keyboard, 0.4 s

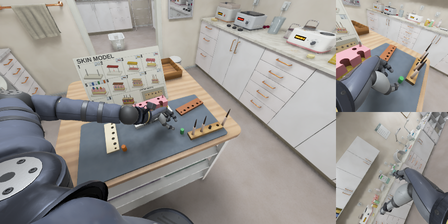R 567 35 17, 59 0 81, 80 11 -59, 96, tips 15 -12 123, 21 106 124, 4 106 125, -13 107 122, -28 104 102. L 27 484 381, 69 69 -20, -28 0 -96, 20, tips 15 -22 124, 15 -71 125, 6 -44 74, -10 -40 66, -21 -39 59. Base. Head 25 47. Camera 558, 0 73 69, 100 0 0

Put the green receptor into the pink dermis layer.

L> f3 x1
